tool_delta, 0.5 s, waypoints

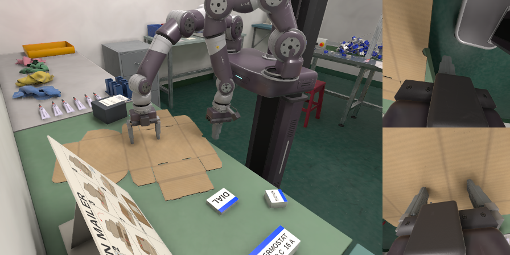R -174 530 808, 0 100 0, -94 0 -34, 94. L 113 541 849, -10 99 -4, 91 10 40, 0. Base. Camera 545, 1 51 86, 100 -2 0

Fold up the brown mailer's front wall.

R504473512500500500500 L500499501500500500500 B501500500
